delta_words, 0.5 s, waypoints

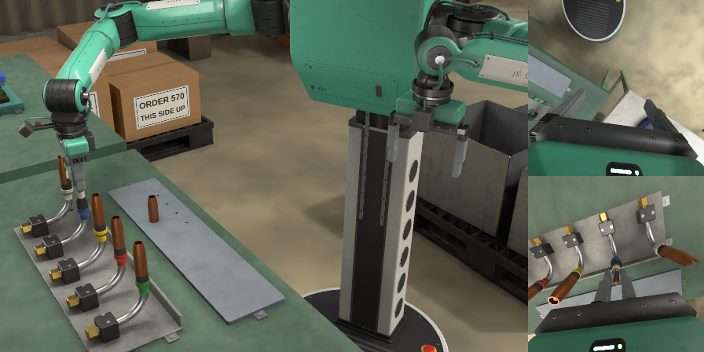R -423 721 1326, 0 100 0, -44 0 90, 17. L 286 553 1086, 0 100 0, 85 0 -52, 110. Base. Camera 884, 0 47 88, 100 1 0

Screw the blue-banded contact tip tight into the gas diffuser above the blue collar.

R away 1 ccw 61 tipleft 1 L right 0 B500500500
